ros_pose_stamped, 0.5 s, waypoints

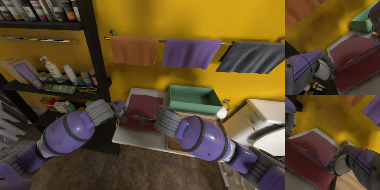R 458 -26 77, 8 0 -100, 100 0 8, 0, tips 14 35 126, 23 50 125, 6 51 125, -10 43 56. L 457 173 77, 8 0 -100, -100 0 -8, 0, tips 15 -41 124, 23 -57 124, 6 -53 125, -10 -43 56. Base. Head 9 45. Camera 174 13 534, 70 11 -70, 16 -99 0
right_pose: {position: {x: 0.4581, y: -0.0263, z: 0.0774}, orientation: {x: 0.707, y: 0.706, z: 0.025, w: 0.028}}
right_gripper: {position: 0.0000}
right_thumb: {thumb_x: 0.0145, thumb_y: 0.0354, thumb_z: 0.1257}
right_index: {index_x: 0.0234, index_y: 0.0496, index_z: 0.1254}
right_middle: {middle_x: 0.0061, middle_y: 0.0511, middle_z: 0.1252}
right_ring: {ring_x: -0.0099, ring_y: 0.0426, ring_z: 0.0561}
left_pose: {position: {x: 0.4571, y: 0.1734, z: 0.0769}, orientation: {x: -0.707, y: 0.706, z: -0.026, w: 0.028}}
left_gripper: {position: 0.0000}
left_thumb: {thumb_x: 0.0151, thumb_y: -0.0406, thumb_z: 0.1239}
left_index: {index_x: 0.0229, index_y: -0.0566, index_z: 0.1242}
left_middle: {middle_x: 0.0056, middle_y: -0.0533, middle_z: 0.1252}
left_ring: {ring_x: -0.0100, ring_y: -0.0430, ring_z: 0.0560}
base: {forward: 0.0000, left: 0.0000, turn_left: 0.000}
head: {pan: 0.161, tilt: 0.779}

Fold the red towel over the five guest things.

right_pose: {position: {x: 0.4738, y: -0.0264, z: 0.0692}, orientation: {x: 0.707, y: 0.706, z: -0.022, w: -0.020}}
right_thumb: {thumb_x: 0.0162, thumb_y: 0.0565, thumb_z: 0.1184}
right_index: {index_x: 0.0214, index_y: 0.0425, index_z: 0.1220}
right_middle: {middle_x: 0.0057, middle_y: 0.0444, middle_z: 0.1218}
right_ring: {ring_x: -0.0099, ring_y: 0.0426, ring_z: 0.0560}
left_pose: {position: {x: 0.4728, y: 0.1735, z: 0.0693}, orientation: {x: -0.707, y: 0.706, z: 0.024, w: -0.023}}
left_thumb: {thumb_x: 0.0169, thumb_y: -0.0536, thumb_z: 0.1189}
left_index: {index_x: 0.0222, index_y: -0.0524, index_z: 0.1226}
left_middle: {middle_x: 0.0053, middle_y: -0.0459, middle_z: 0.1214}
left_ring: {ring_x: -0.0100, ring_y: -0.0431, ring_z: 0.0559}
base: {forward: 0.0000, left: -0.0001, turn_left: 0.000}
head: {pan: 0.163, tilt: 0.779}
